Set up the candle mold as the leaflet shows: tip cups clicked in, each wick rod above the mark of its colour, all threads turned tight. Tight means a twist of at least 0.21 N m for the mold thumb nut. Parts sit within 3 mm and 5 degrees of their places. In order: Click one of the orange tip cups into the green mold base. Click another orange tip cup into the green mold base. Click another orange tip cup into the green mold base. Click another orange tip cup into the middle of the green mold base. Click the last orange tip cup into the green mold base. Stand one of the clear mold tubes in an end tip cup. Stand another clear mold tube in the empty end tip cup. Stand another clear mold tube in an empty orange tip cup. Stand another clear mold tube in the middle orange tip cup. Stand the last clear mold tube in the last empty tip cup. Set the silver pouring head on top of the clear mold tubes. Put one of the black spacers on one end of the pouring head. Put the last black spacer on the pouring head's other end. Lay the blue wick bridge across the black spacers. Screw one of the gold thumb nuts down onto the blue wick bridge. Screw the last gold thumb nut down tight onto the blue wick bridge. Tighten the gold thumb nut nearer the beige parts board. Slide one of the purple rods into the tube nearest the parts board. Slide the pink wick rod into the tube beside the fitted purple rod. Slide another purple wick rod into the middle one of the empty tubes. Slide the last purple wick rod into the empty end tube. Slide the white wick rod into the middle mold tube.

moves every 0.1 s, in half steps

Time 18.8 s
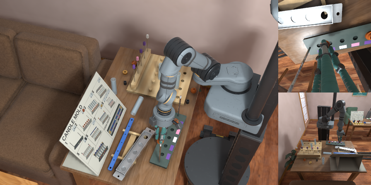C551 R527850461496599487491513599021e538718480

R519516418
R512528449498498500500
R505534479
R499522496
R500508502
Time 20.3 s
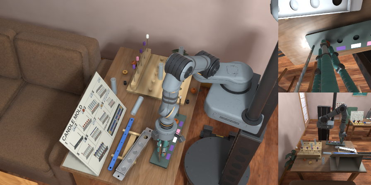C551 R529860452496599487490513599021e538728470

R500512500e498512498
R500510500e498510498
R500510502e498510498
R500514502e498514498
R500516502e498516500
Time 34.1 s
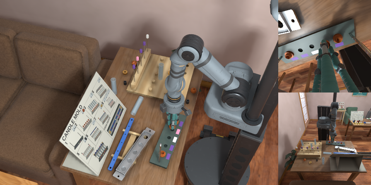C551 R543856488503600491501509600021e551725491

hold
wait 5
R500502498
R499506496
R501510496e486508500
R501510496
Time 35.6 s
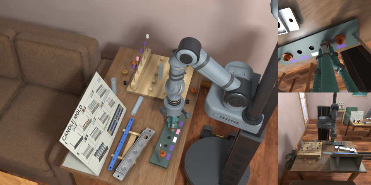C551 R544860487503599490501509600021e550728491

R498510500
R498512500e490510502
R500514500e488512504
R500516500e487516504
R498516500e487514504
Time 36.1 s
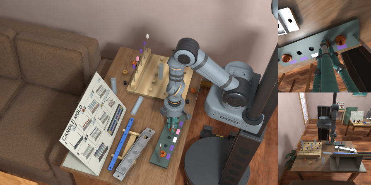C551 R544862487503600491501509600021e547729491

Re490514504
hold
hold
R498506500
R498498500
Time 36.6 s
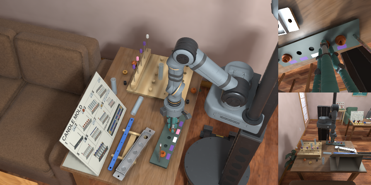C551 R544862487503600491501509600021e546729492

R500496500
hold
hold
R498498500
R498500500500500500511
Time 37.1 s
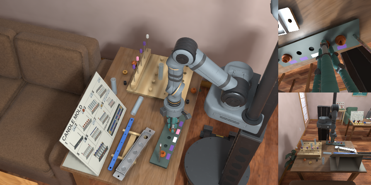C551 R544862487503600491501509600021e546729492

hold
hold
hold
R502494500
R502466500
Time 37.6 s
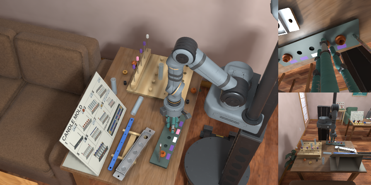C551 R544860487503600491501509600032e546729492

R500440500
R498448500
R500468500e510470498
R500474498498500500500e524478496
R502472500e533478492
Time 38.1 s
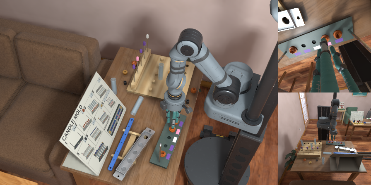C551 R543848486502600490501510600032e549717491

R501474504e526480496
R501476506e522480496
R501476504e520482497
R500474502e521482494
R496460511e535474494
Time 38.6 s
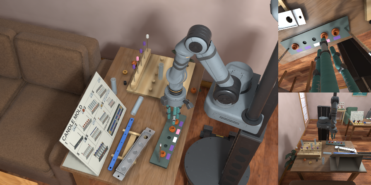C551 R543841488502599490501510600032e557711489

R489432532e560462496
R485426555502510498504e561472500
R479446570502524498500e537488512
R475470581502534498500
R467486595500536500500
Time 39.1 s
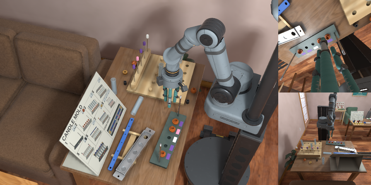C551 R538826505501600491520509598036e568705492

R467496605500534500500
R476500610502536500500
R491502605502536500500
R510502596502536500500
R533502586502536502500
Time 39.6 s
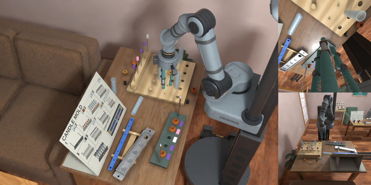C551 R535826533499600491552508585036e562708510

R555502574502538502500
R577502562500538500500
R592502549500534500500
R600504538502534500500
R602508529500534498500
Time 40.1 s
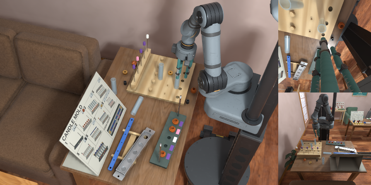C551 R559827548494599492578510562036e571706520

R593518525500532498500e539506528
R581534523500530498500e537516536
R566552517499522496500
R551568512
R532580509502502498500
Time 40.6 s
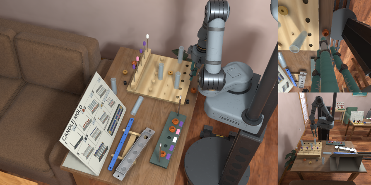C551 R577841553492599492589510545036e581712533

R517586505
R508578501e506554560
R502562500e501548544
R500540498e500530522
R500516498e499512506
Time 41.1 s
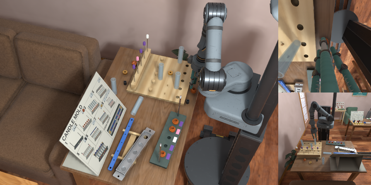C551 R579857553493599492589510545036e583725547

Re499502496
hold
hold
hold
R496514499
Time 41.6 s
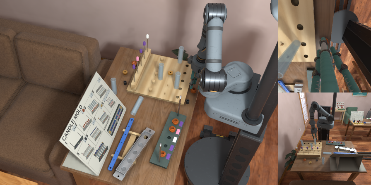C551 R578857553493600493589509546036e583726547

R493528497500498500500
R495530497
R498524498
R500512498
R500504500
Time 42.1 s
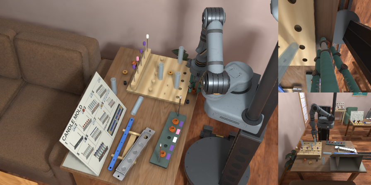C551 R578863553493599493588509546036e583732548

hold
R500500500500500500476
hold
hold
hold
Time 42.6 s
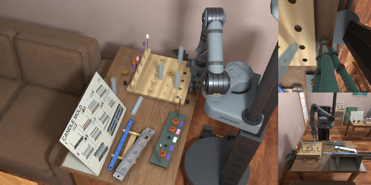C551 R578864553493600493588509546022e583732547

hold
hold
hold
hold
R500466500e496464511
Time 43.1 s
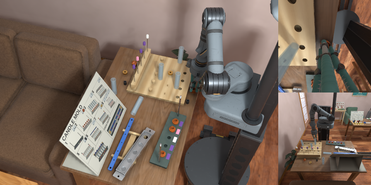C551 R578863553493600493588509546021e583732547

R498430500
R494408501
R487400496
R470406489498498500500e472428419
R448422480498492500500e467454398
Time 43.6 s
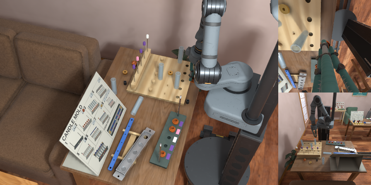C551 R574840552493600493588509547021e578710538

R429448474500480498500e463478411
R414476472500468500500e463500437
R402498472500466502500e456510465
R395510467500468502500e446518481
R395518457500468502500
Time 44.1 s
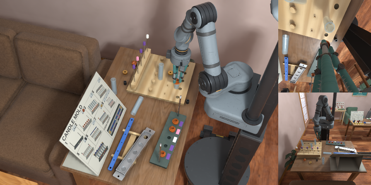C551 R548834543498600492571507570021e565709523

R404520445500466502500
R420522432501466504500
R438522421501464504500
R461522411500462502500
R478520404498462500500
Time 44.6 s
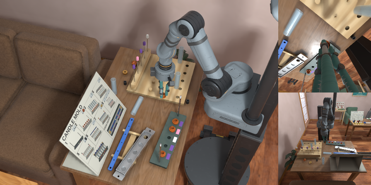C551 R531840523500600492543507590021e552713514

R495520397498464500500
R511520395498466502500
R519520393498466502500e501512433
R521518393498466500500e504510428
R521518393498468498500e502514427
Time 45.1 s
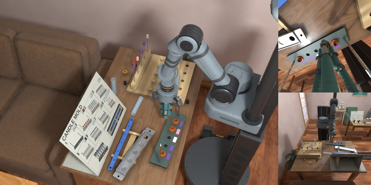C551 R535846493503600492511507599021e550716495

R519520397498468498500
R518524412496472501500
R515530433496478501500
R507538460498486500500e485534472
R501540484e482536489
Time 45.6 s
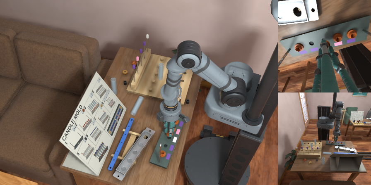C551 R539855475505600492491508599021e548722480

R497524496
R500506500
hold
hold
hold
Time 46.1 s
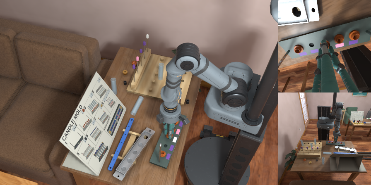C551 R539857475504600492491509599021e547725480

R500506500
R500510500
R500510500
R500510500
R500512500
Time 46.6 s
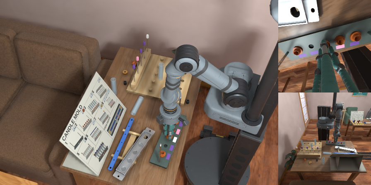C551 R539859475505600491491509599021e546728480

R500510500
R500510500
R500512500
R500510500
R500512500
